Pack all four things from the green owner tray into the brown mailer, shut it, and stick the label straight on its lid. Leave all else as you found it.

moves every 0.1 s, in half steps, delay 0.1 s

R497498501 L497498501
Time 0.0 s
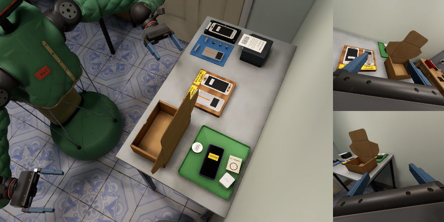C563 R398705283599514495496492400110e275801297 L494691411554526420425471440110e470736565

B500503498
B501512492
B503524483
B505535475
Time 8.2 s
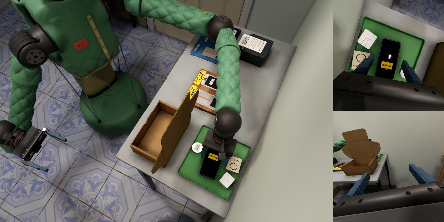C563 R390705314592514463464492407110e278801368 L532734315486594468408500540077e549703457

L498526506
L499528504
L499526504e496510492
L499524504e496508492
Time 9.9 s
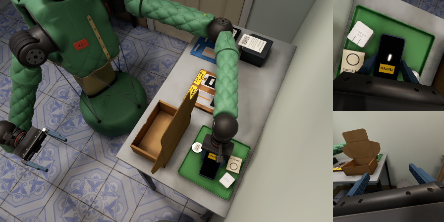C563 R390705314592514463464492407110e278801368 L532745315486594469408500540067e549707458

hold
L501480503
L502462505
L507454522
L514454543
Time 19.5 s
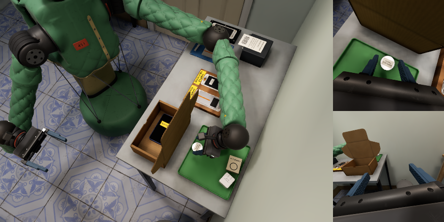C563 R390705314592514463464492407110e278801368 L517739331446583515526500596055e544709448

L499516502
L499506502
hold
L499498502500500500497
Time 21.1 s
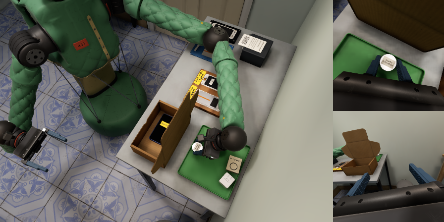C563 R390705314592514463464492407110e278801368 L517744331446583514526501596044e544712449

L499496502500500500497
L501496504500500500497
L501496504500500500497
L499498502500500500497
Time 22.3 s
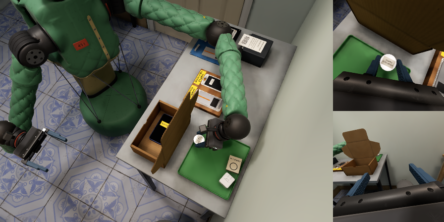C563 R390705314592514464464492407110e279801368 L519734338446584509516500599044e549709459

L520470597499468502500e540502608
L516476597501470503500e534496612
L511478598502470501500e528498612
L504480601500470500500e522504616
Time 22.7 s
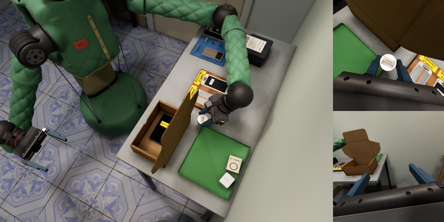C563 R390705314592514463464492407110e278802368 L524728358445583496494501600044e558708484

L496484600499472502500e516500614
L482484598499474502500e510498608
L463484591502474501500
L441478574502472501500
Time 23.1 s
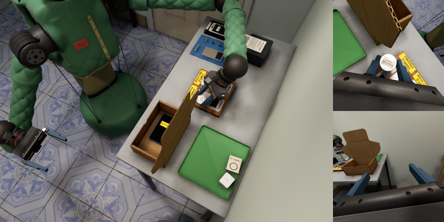C563 R390705314592514463464492407110e278802368 L522725379447583484472501596044e562708511

L424474551500474500500
L411470517500474500500
L408470484499474502500e501484473
L413476454499474502500e501480439
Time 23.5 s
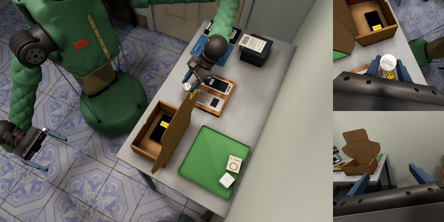C563 R390705315592514463464492407110e278802368 L507720390452583474453501588044e562705523

L422480434500474500500e501480422
L433486421500474500500
L441494415500474500500
L450498410498474499500
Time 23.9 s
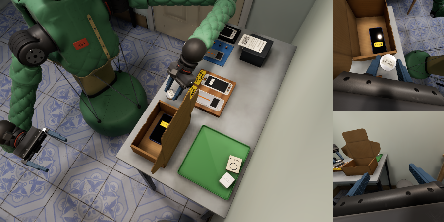C563 R390705314592514463464492407110e279801368 L490716377457583465437500577044e562700508

L455500407498474499500
L459504407497472501500e482488404
Re501500496 L463504404498472499500e478484403
L468504407498474499500e475490406
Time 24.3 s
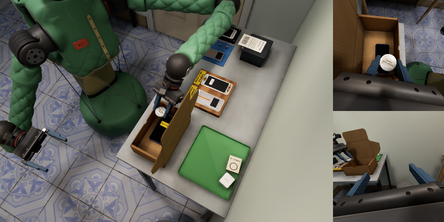C563 R390705314592514463464492407110e279801368 L480717356465583457422500563044e559697487

L472508413498476499500e474496414
Re502500494 L478506420498476499500e471492421
L482506432498480499500e473492433
Re503502492 L487504448500484500500e477500445
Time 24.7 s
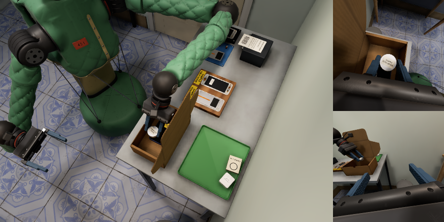C563 R390705314592514463464492407110e278801368 L474719336474583451412500548044e554694469

L493498466500490500497e483502460
L497498484498494499497e492506480
L500502500498498499497e495504490
L501498504500500500497e498504495
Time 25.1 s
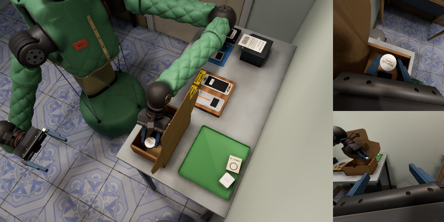C563 R390705314592514463464492407110e278801368 L471720328478583449408500540044e551693461

L499498502500500500497
L499496502500500500497
L499496502500500500497
L501496504498500499497
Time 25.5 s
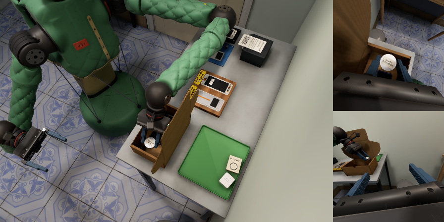C563 R390705314592514463464492407110e278801367 L471720328478583449408500540044e551693461

L501496504498500499497
L501496503500500500497
L499500502500500500497
L499512502500500500497
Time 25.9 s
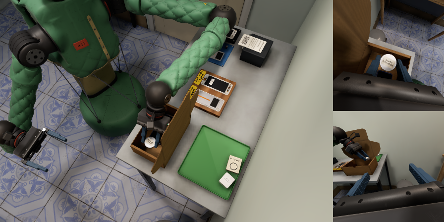C563 R390705314592514463464492407110e278801367 L471720328478583449408501540044e551693461

L501528503499500502497
L501548503499500502497
L499560504500502500497
L499564504500500500497
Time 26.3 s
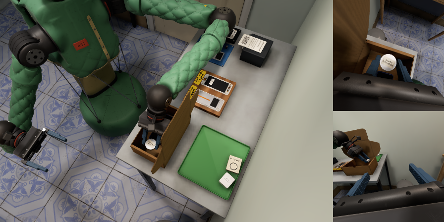C563 R390705314592514463464492407110e278801367 L471727328478583449408500540044e551697461

L501560503500500500497
L501548503
L499534502500500500497e500520500
L499522502500500500497
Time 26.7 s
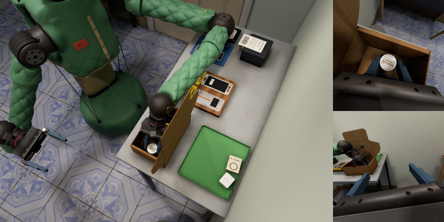C563 R390705314592514463464492407110e278801367 L471740328477583449409500541044e551704462

L501512503
L501504504500500500497
L501500504499500502497
L499498502500500500497
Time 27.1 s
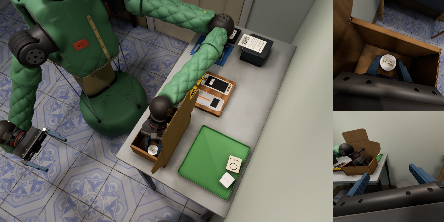C563 R390705314592514463464492407110e278801368 L471744328477583449409500541044e551706462

L499496502498500499497
L499496502
L501498503500500500497
L501496503500500500508
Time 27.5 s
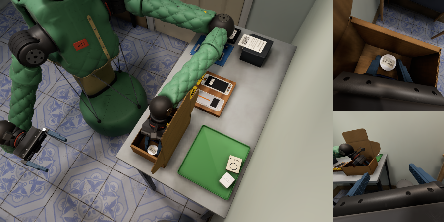C563 R390705314592514463464492407110e278801368 L471744328477583449409500541044e551706462

hold
hold
hold
L499494504
L499478504
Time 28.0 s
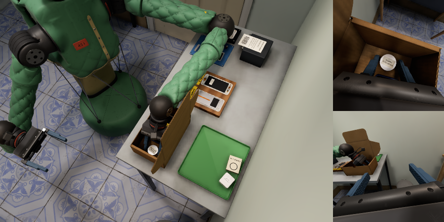C563 R390705314592514463464492407110e278801368 L471744328477583449409500541052e551706462

L501456504
L503434510501498503500
L506420519505494504500
Re503500499 L513424547509490505500e510460525
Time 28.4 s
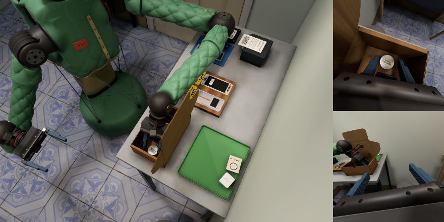C563 R390705314592514463464492407110e278801368 L472736328477583449408499540052e552702463

L522434574510488508504e518466549
Re503500499 L531448592510486508500e524478568
L537458598512484509500e525484577
L539468597510484508500e522484580
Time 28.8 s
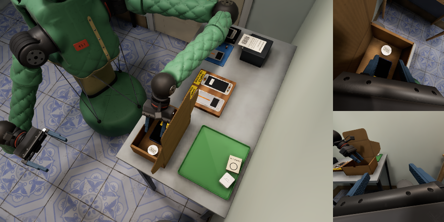C563 R390705314592514464464492407110e278802367 L476722342477585453405492531056e556694474

L545478599511484506500
L552478597511484504500
L557480595511484504500
L565488590509484503500
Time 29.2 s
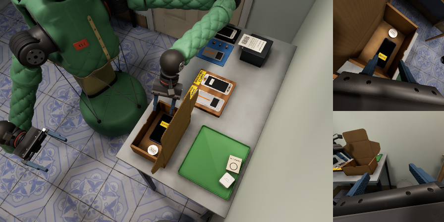C563 R390705314592514463464492407110e278802367 L486716363479588456403486519056e560691494

L576492585508482503500e509500599
L584496573508482501500e505498591
L591498560508482501500e501500579
L599504544509482499500
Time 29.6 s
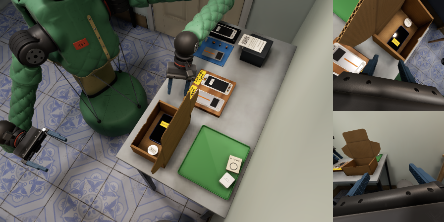C563 R390705314592514463464492407110e278801368 L501715381483590459402483505056e562690515

L603506527507482498500
L604510501505480498500
L602512477506480496500
L587514448504480495500
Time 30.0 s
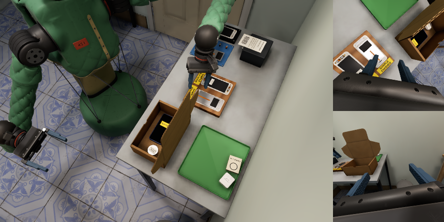C563 R390705314592514463464492407110e278801368 L524716386489592462402484490056e562692526

L571514426504480495500e502494430
L553514411502480494500
L537512403503480492500
L525512396501480492500
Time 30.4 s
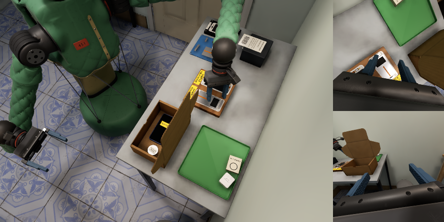C563 R390705314592514463464492407110e278802367 L540720372497593464404487475056e562691515

L515514395499480491500
L509516393499480491500
L505514393497480490500e478494386
L501514392497480490500e474494391
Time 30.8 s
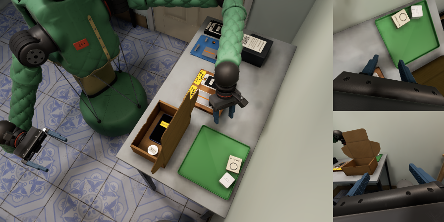C563 R390705314592514463464492407110e278802367 L545724350507594465408492461056e560690493

L499514396495480492500e469498391
L498516393495480492500
L497518390493478489500
L494516394493480489500
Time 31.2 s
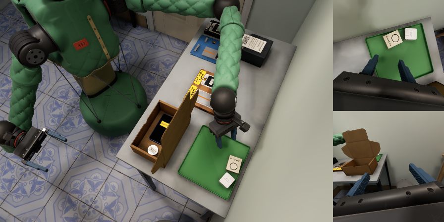C563 R390705314592514463464492407110e278802368 L546728326517592465415496447056e554689471

L494516400491480488500
L494514411491482490500
L494512423492486493500
L493508442494490494500
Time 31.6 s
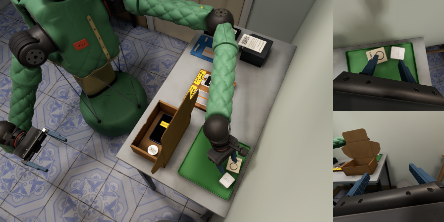C563 R390705314592514463464492407110e278801367 L546733305529589465424499436056e545689450

L493504459496492494500
L497500480
hold
L499496502498500499500
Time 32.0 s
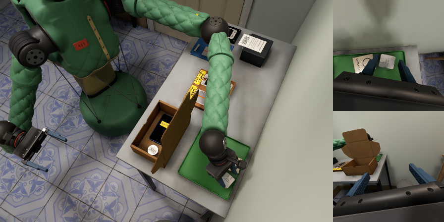C563 R390705314592514463464492407110e278801367 L545734295534587464428500431056e540690441

hold
L499498502
L499510502
L499522504
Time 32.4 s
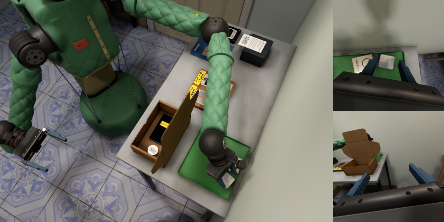C563 R390705314592514463464492407110e278801367 L545734295534587464428500431056e540690441

L499534504498500499500
L499536502
L499530502
L499516502
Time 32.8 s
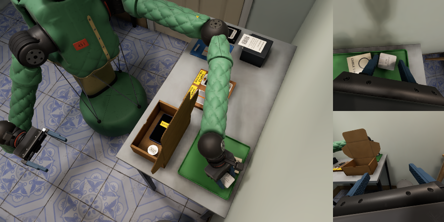C563 R390705314592514463464492407110e278801367 L545742295535586463428500431056e540694442

L499506504
hold
hold
L501498503500502500496
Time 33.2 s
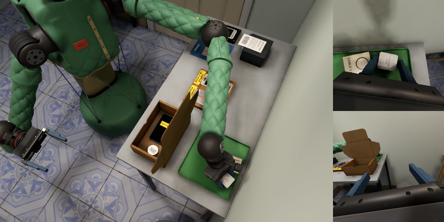C563 R390705314592514463464492407110e278801367 L545744295535586463428500431056e540695442

hold
hold
L499496502500500500496
hold
